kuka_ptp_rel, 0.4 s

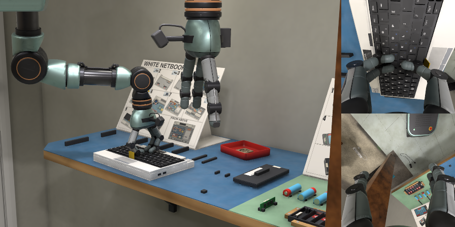R joints -32 121 128 -88 47 136, 363 -369 304, 0 0 -100, 0 100 0, 126, tips 0 -75 146, 12 74 147, -12 74 147. L joints -9 11 95 9 -83 33, 375 303 29, 5 3 -100, -85 -53 -6, 12, tips 0 14 128, 12 -15 130, -12 -15 130. Torso joints 941. Base. Camera 138 -1166 467, 21 96 -20, 98 -21 0

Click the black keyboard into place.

R: PTP_REL {A1 0.89, A2 -2.17, A3 0.56, A4 -1.50, A5 1.79, A6 0.29}
L: PTP_REL {A1 -6.49, A2 1.41, A3 19.16, A4 -2.13, A5 -8.42, A6 3.33}
L: GRIP(68.0)
L: SET_thumb({thumb_x 0.0, thumb_y 16.9, thumb_z 5.8})
L: SET_index({index_x 0.0, index_y -13.7, index_z 7.3})
L: SET_middle({middle_x 0.0, middle_y -13.8, middle_z 7.3})
